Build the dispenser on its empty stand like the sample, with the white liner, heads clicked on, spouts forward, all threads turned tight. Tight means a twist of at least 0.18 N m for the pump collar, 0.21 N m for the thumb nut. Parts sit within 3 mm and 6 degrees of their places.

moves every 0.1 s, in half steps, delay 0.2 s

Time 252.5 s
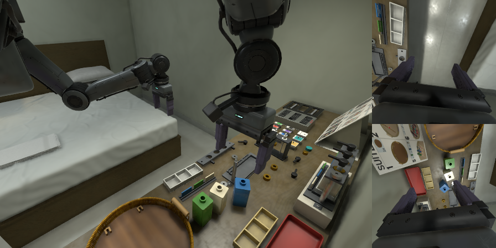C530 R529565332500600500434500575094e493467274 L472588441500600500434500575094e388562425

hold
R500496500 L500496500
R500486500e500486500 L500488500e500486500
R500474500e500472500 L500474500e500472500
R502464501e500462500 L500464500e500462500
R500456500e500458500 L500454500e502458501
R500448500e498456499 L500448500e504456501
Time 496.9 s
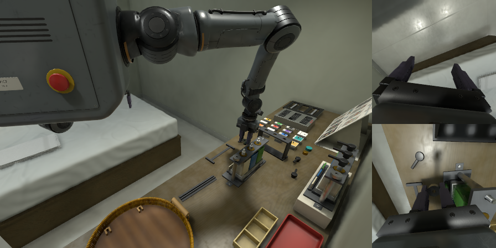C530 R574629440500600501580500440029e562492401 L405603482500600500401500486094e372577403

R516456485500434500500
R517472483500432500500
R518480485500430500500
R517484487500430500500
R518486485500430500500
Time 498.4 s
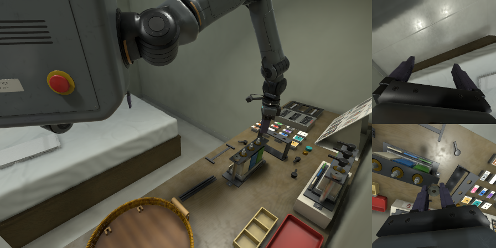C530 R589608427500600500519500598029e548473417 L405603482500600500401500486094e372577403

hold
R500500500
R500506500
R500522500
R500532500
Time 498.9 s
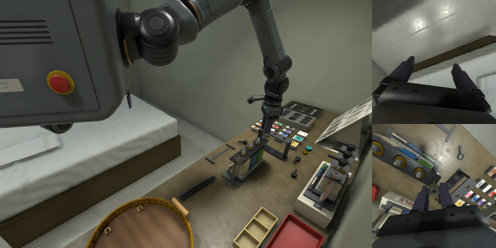C530 R590608426500600500511500599029e548473418 L405603482500600500401500486094e372577403

R498530499
R500524500
R501518503
R500514500
R500512500
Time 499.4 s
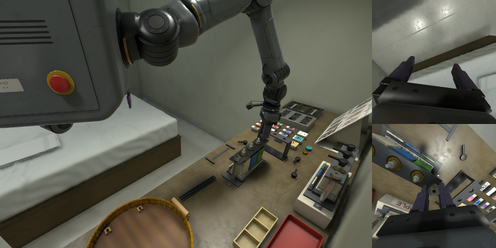C530 R590615426500600500511500599029e551479417 L405603482500600500401500486094e372577403

R500508500
hold
hold
R499504502500546500500
R499504502500592500500
R499504502500608500500e519500466
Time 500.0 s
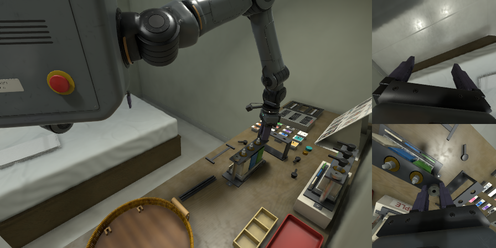C530 R589617426500600500516500599029e552480416 L405603482500600500401500486094e372577403

R499504502500610500500
R499504502500608500500
R501504503502608501500
R501504503502610501500
R501504503500610500500
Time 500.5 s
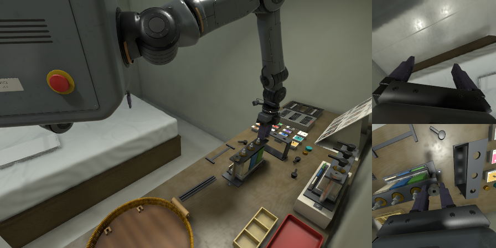C530 R590617426500600500592500539029e557480405 L405603482500600500401500487094e372577403

R501504503500610500500
R501504503501610498500
R502504501501610498500
R502504501503610499500
R502504501503608499500
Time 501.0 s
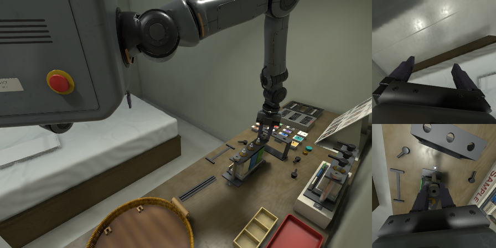C530 R590617426500600500580500439029e561482396 L405603482500600500401500486094e372577403

R502504501500610500500
R500504500500610500500
R500504500500610500500
R500504500500610500500
R500504500501610498500
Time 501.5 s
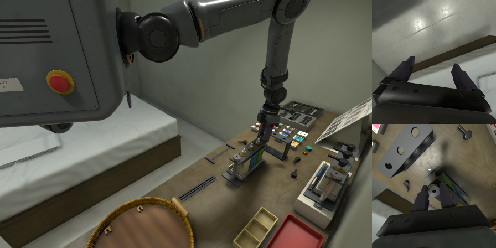C530 R590617426500600500478500403029e563485390 L405603482500600500401500486094e372577403

R500504500500610500500
R500504500500610500500
R500504500500610500500
R500504500500610500500
R500504500501608498500
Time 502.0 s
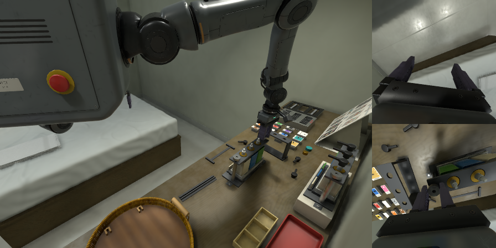C530 R590617426500600500404500471029e564488386 L405603482500600500401500486094e372577403

R500504500500602500500
R500502500500564500500
hold
hold
hold
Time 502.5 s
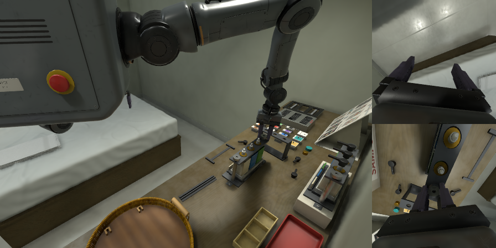C530 R590617426500600500408500538029e565489384 L405603482500600500401500486094e372577403

R500504500500502500510
hold
hold
hold
R500500500
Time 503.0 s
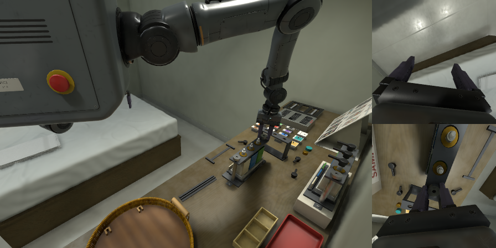C530 R590617426500600500408500539039e565489384 L405603482500600500401500486094e372577403

hold
R500498500500476500500
R500500500500434500500
R500500500500408500500
R500500500500400500500
R499500502500398500500
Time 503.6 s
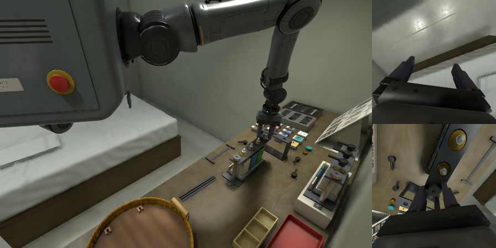C530 R590617426500600500400500497039e565489385 L405603482500600500401500486094e372577403

R500500500500398500500
R500500500500398500500e494486517
R500500500500398500500
R500500500500400500500
R501498503502400501500
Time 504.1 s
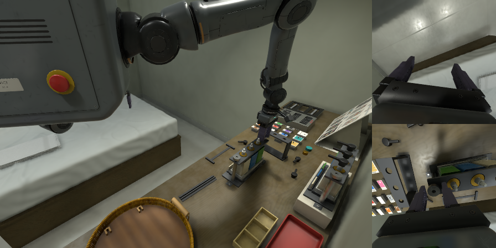C530 R590617426500600500439500421039e563486389 L405603482500600500401500486094e372577403

R502500501500398500500
R500500500500398500500
R500500500500398500500
R500500500500398500500
R500500500500398500500
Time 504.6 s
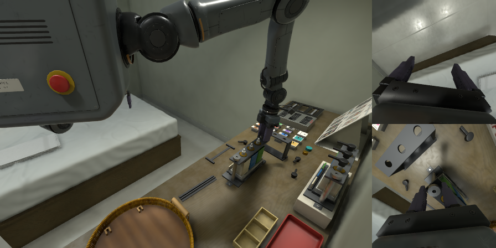C530 R590617426500600500532500405039e562484394 L405603482500600500401500486094e372577403

R500498500500400500500
R500498500500400500500
R500500500500398500500e486488531
R500500500500398500500
R500500500500400500500
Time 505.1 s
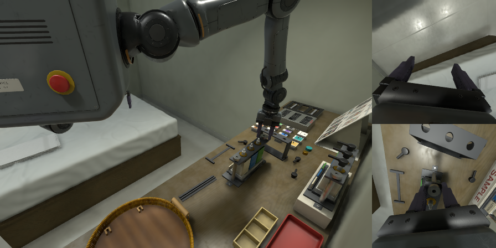C530 R590617426500600500599500484039e559481401 L405603482500600500401500486094e372577403

R499500502500400500500
R500500500500398500500
R500500500500422500500
R500500500499464502500
hold
